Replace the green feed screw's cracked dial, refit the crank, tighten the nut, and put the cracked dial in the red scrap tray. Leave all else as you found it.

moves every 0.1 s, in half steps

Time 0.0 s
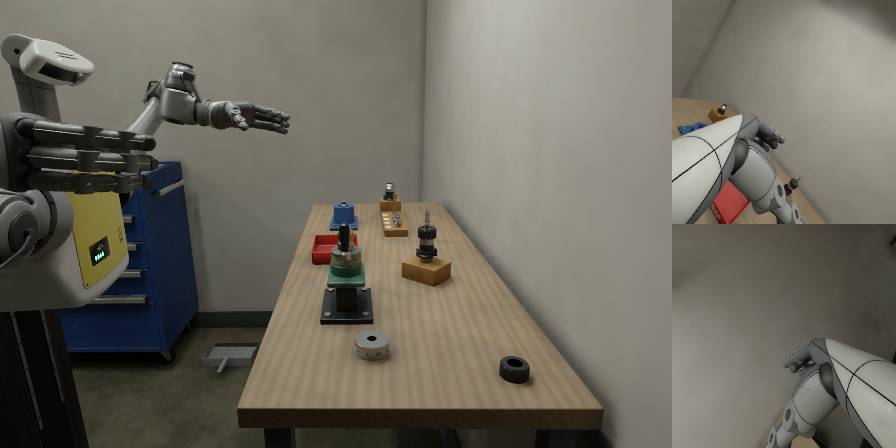C516 R446510363582516555556499417104t509490633i525612635m507613635r489613631e374572310 L457512515572526435433500426104t509510633i525388635m506387635r489387631e367497604

R498498501 L498498501
R498494501 L498494501
R496482501e500484500 L498482501e500484500
R496466501e500468500 L496466501e500466500
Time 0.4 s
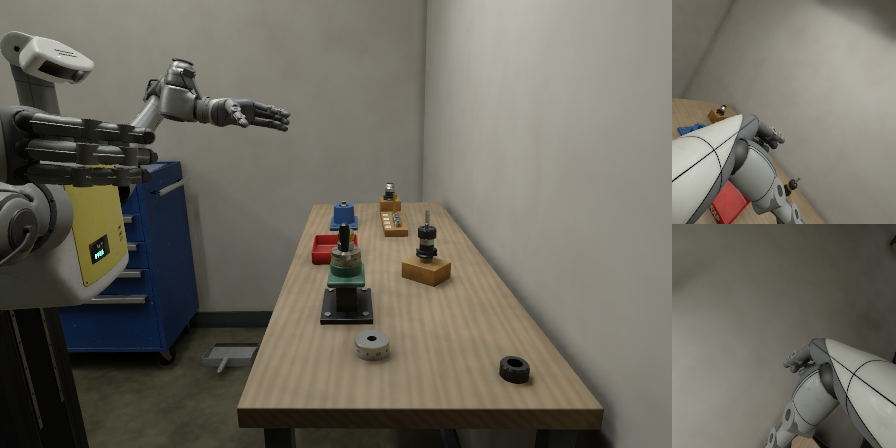C516 R446507363582516555556500417104t509490633i525612635m507613635r489613631e374570309 L457509515572526435433500426104t509510633i525388635m506387635r489387631e367496604

R496452501e500454500 L496452501e500456500
R496444501e503444497 L496444501e498456501
R498448501e501450497 L498450501e500456500
R498456501e500456500 L498456501e500456500
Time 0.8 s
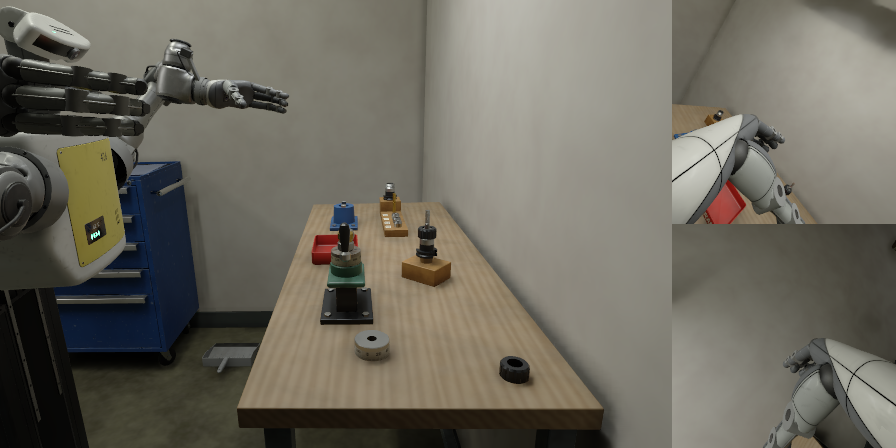C516 R446496363582516555556500417104t509490633i525612635m507613635r489613631e374559309 L457498515572526435433500426104t509510633i525388635m506387635r489387631e367486604

R498458501e500460500 L498460501e500458500
R498458501e500460500 L496458501e500460500
R496458501e500460500 L496458501e500460500
R496464501e499468503 L498464501e502460499
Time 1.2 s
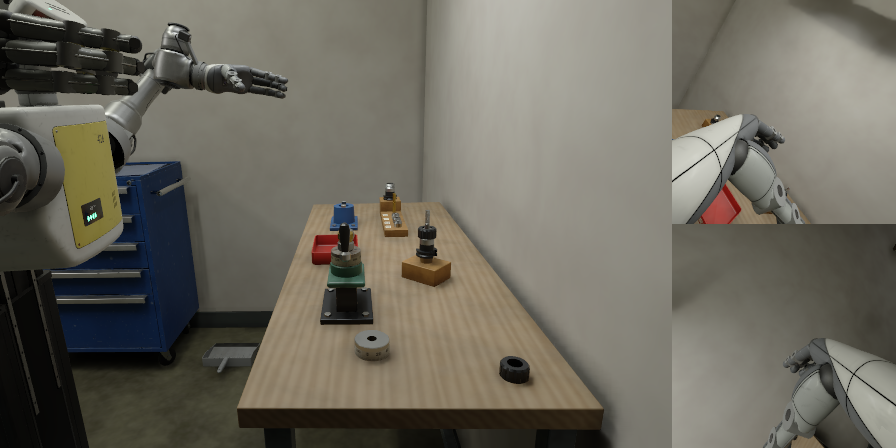C516 R446488363582516555556500417104t509490633i525612635m507613635r489613631e374551309 L457490515572526435433500426104t509510633i525388635m507387635r489387631e366477604

R498478501e496482506 L498478501e502466499
R498492501
hold
hold
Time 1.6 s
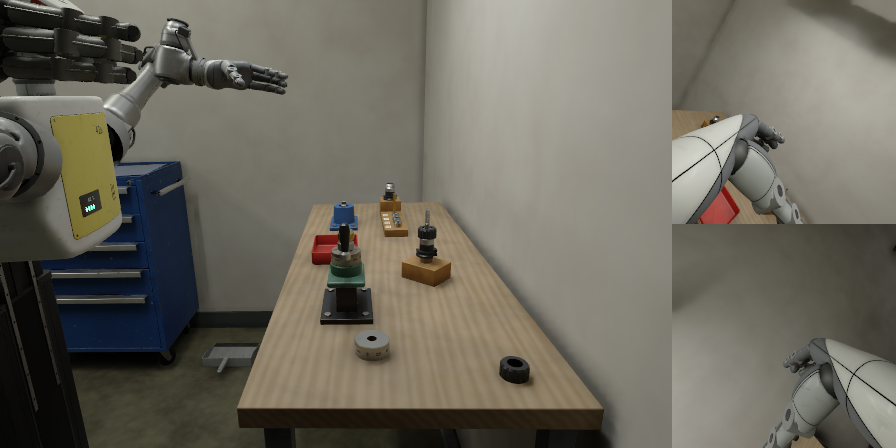C516 R446486363582516555556500417104t509490633i525612635m507613635r489613631e373549310 L457488515572526435433500426104t509510633i525388635m506387635r489387631e367473604

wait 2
Rm500499500
Ri497500500m499484499r500491501
Ri494500500m498457486r499460495
Ri493500499m500442461r500434467
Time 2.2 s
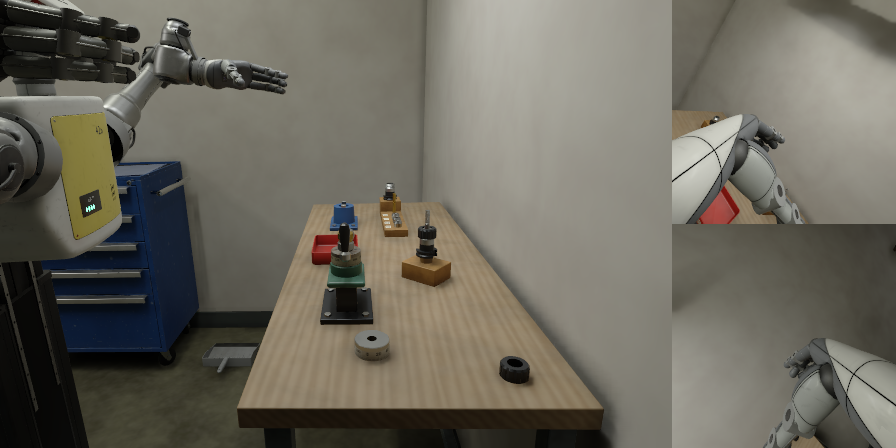C516 R446486363582516555556500417101t509490633i523612635m506602635r489606632e374548309 L457488515572526435433500426104t509510633i525388635m506387635r489387631e367473604

Ri495500499m501456450r500446446
Rm502480462r502475452
Rr501496474
Rr501500491
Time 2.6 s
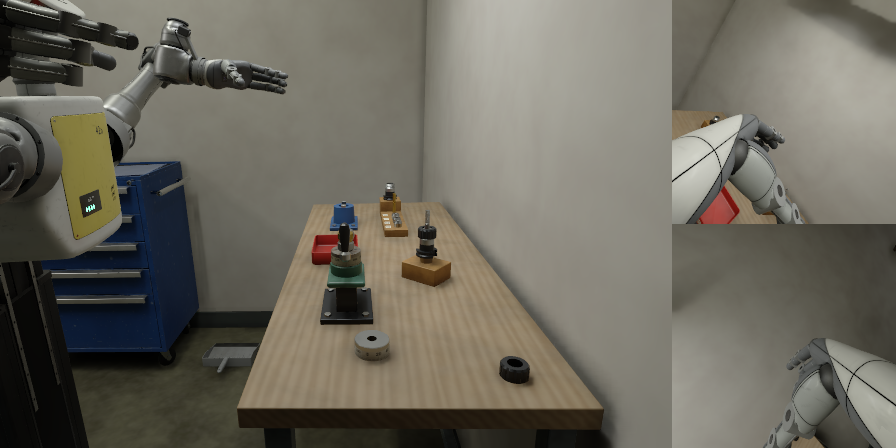C516 R446486363582516555556500417074t509490633i517612634m506547582r489543576e374548309 L457488515572526435433500426104t509510633i525388635m506387635r489387631e367473604

Rr500500496
Rm500500499r500500498
hold
Lr500502500
Lr499521500
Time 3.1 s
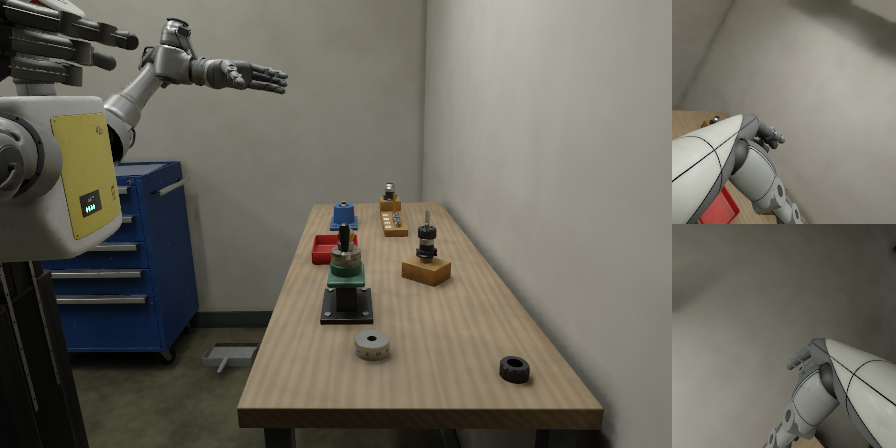C516 R446486363582516555556500417073t509490633i517612634m507547580r489543572e374548309 L457488515572526435433500426104t509510633i525388635m507387635r489389631e367473604

Li501500500r499555485
Lr500562458
Lr501542444
Lr502514458
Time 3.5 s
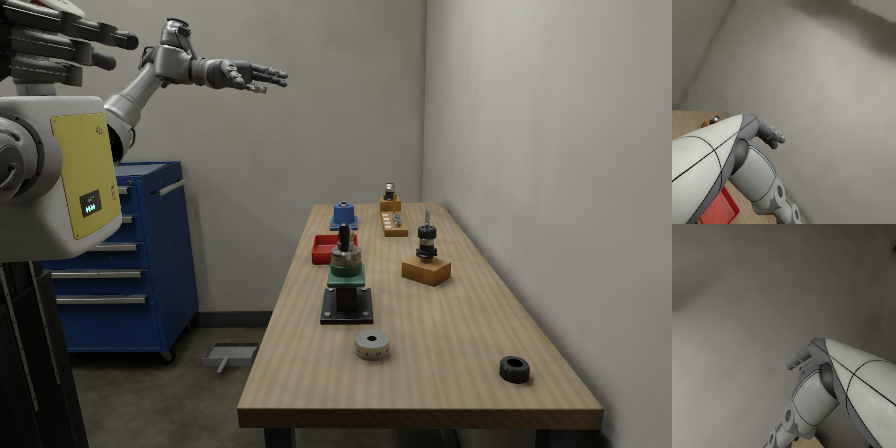C516 R446486363582516555556500417073t509490633i517612634m507547580r489543572e374548309 L457488515572526435433500426104t509510633i526388635m506387635r488455591e367473604

Lr501502482
Lr501500495
Lr500500498
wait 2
R501500502
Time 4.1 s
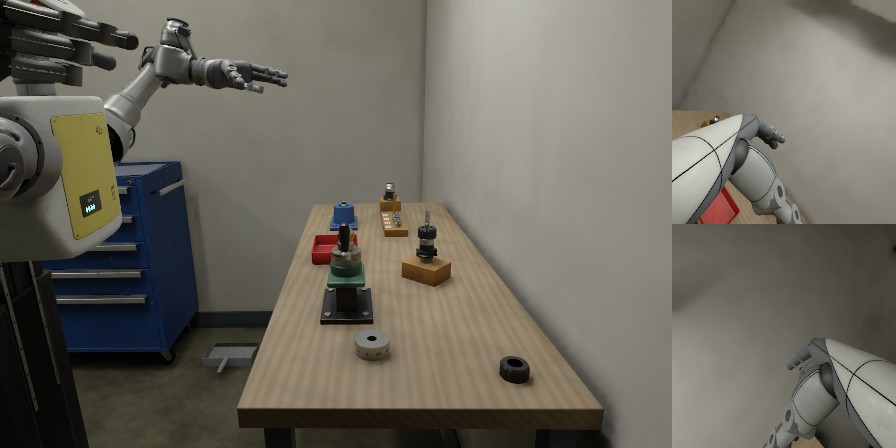C516 R446486363582516555556500417073t509490633i517612634m507547580r489543572e374548309 L457488515572526435433500426104t509510633i526388635m506387635r489457571e367473604

R506500504501496502500
R510502509503494503500e520506501
R517506511505492502500e528510507
R523508515506490504500e532510505
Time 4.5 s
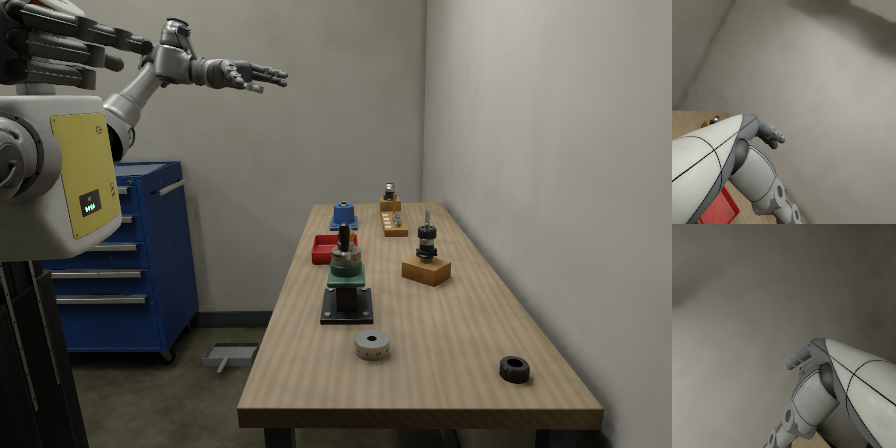C516 R448487364580516558559502419073t509490633i517612634m507547580r489543572e377549310 L457488515572526435433500426104t509510633i526388635m506387635r489457571e367473604

R528508519505488507500e537506503
R533510526505486507500e547508506
R537512531507482508500e553512511
R542512538505480509500e560510512
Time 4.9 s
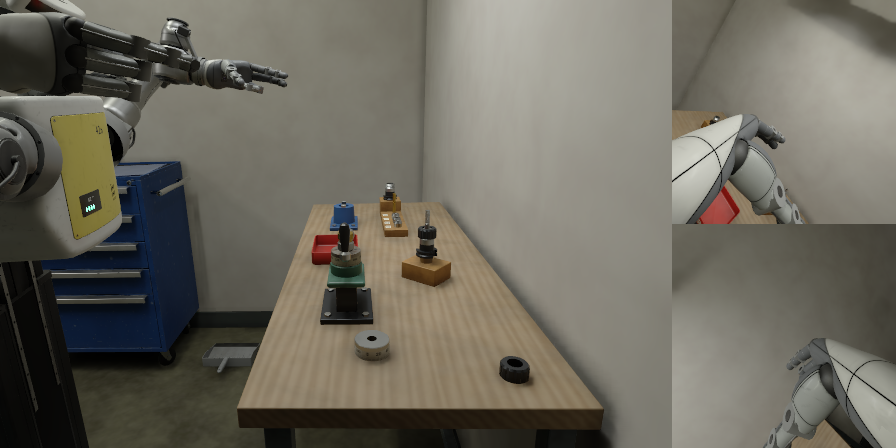C516 R455489369573517566566508425073t509490633i517612634m507547580r489543572e386551312 L457488515572526436433500426104t509510633i526388635m507387635r489457571e367473604

R547512547505478509500e565506515
R550514556504476511500e573504518
R549514565502474512500e578500523
R551514575500472513500e584496525
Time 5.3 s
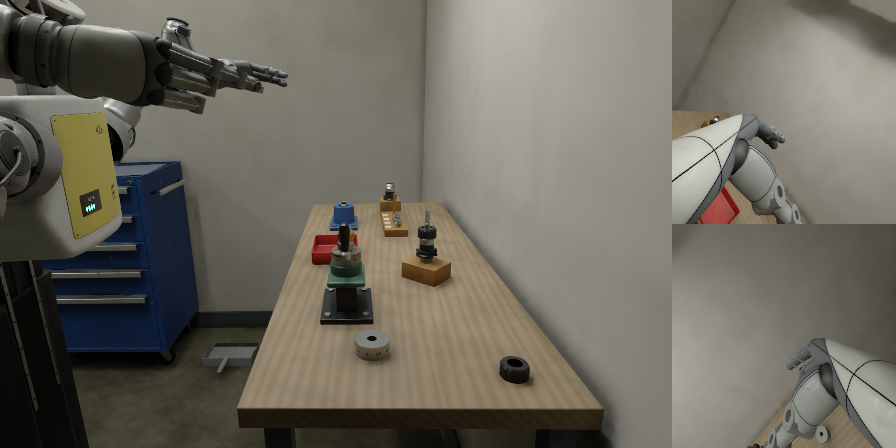C516 R466493382557520580578517440073t509490633i517612634m507547580r489543572e402552316 L457488515572526436433500426104t509510633i526388635m507387635r489457571e367473604

R550516586498470513500e587490528
R549514595497470514500e588482530
R546514603494468513500e590478537
R540516611490468512500e592472541
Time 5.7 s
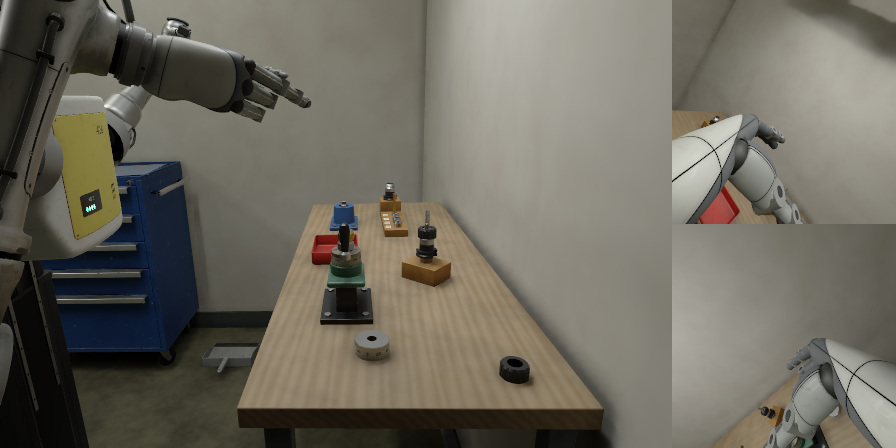C516 R476496400538526589587524456073t509490633i517612634m507547580r489543572e421548322 L457488515572526436433500426104t509510633i526388635m507387635r489457571e367473604

R534520617488468513500e589464544
R527522622483468512500
R521526622479470512500e584448550
R515530622476472511500e581440553
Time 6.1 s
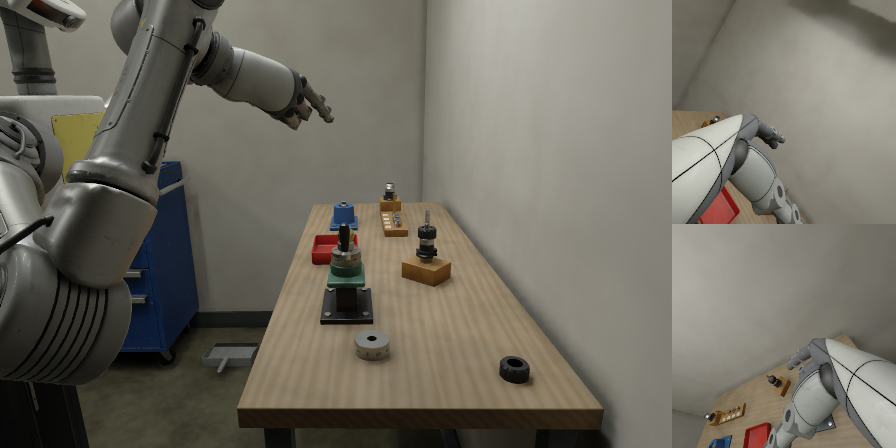C516 R482502425513539591592529475073t509490633i517612634m507547580r489543572e440539333 L457488515572526436433500425104t509510633i526388635m506387635r489457571e367473604

R509534618472474510500e575432554
R504540609469476509500e568428558
R500544600468478505500e559428557
R501548589465482504500e554424559
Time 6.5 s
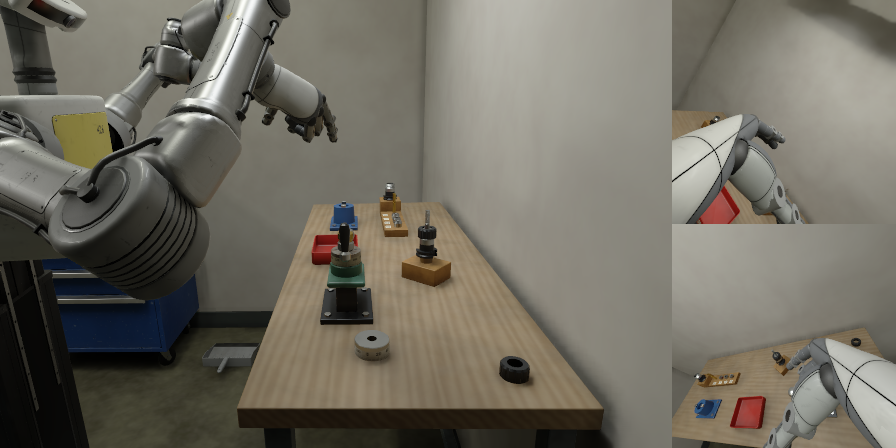C516 R483513452490560580594532487073t509490633i517612634m507547580r489543572e454524345 L457488516572526436433500426104t509510633i526388635m506387635r489457571e367473604

R502550576463486503500e547414558
R503552561462488501500e535412555
R506552545463490498500e525414552
R511550530463494497500e520420550
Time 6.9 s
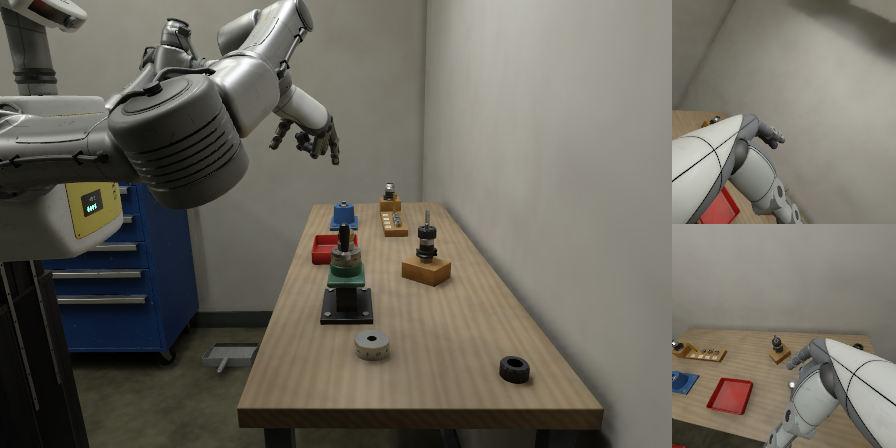C516 R484525466483579559595530488073t509490633i517612634m507547580r489543572e462506357 L457488516572526436433500426104t509510633i526388635m507387635r489457571e366473604

R517546517462498495500e514416550
R520540503463500492500e506416547
R523536494465502491500e501422544
R526528484468502493500e498430541
